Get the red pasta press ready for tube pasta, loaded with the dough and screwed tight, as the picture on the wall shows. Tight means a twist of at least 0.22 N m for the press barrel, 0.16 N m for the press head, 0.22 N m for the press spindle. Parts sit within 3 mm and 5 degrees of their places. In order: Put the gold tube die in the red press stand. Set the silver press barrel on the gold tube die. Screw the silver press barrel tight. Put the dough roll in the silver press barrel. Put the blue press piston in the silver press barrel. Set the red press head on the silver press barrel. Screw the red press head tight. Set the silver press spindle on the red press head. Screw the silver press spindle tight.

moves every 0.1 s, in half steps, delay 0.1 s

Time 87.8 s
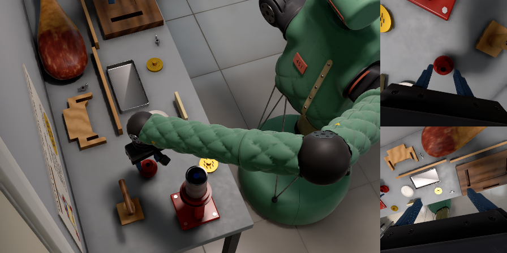C560 R443777534500600500474500596110e510740641 L475848421500600500414500449050e581740373

L497522507
L497528507e473522506
L500526502e476520503
L504522499e481526495
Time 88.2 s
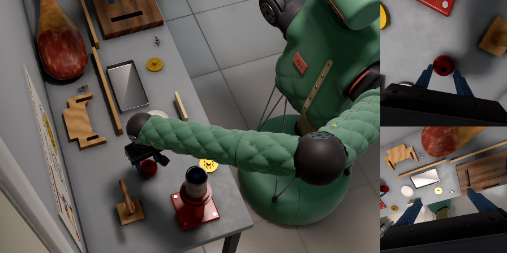C560 R443777534500600500474500596110e510740641 L475852422500600500414500449050e579742374

L504516499e484534488
L504508499
hold
hold
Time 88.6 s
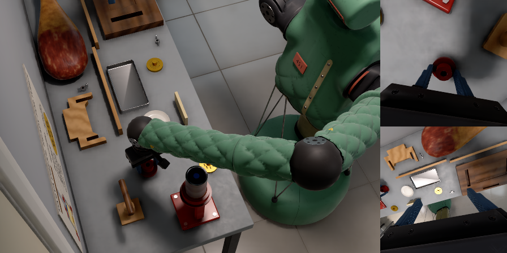C560 R444777534500600500473500596110e510740641 L475856422500600500414500448050e578745372

L502496500500498500460
L502496500500498500460
L502496500500500500460
L502498500500500502460
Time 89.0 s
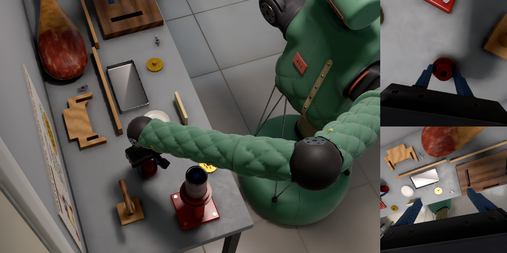C560 R443777534500600500474500596110e510740641 L475856422500600500415500448048e578745372

L504498499500500502490
L504498497500500500490
L502498500500500500490
L502498500
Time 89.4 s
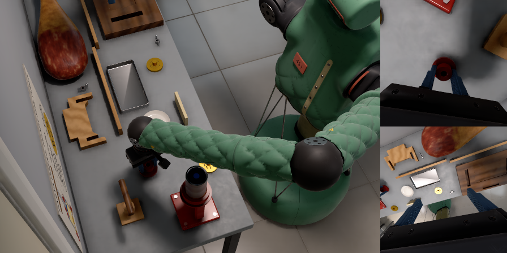C560 R444777534500600500473500596110e510740641 L475856422500600500415500448034e578745372

hold
hold
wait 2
L502476500
L504452499e502494502
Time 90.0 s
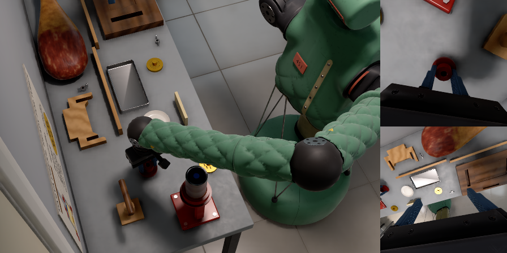C560 R443777534500600500474500596110e510740641 L475856422500600500415500448034e578745372

L506422497500498500500e513478504
L511406492500494500500e521470505
L518386485502488500500e535462503
L527378478502482500500e545458502
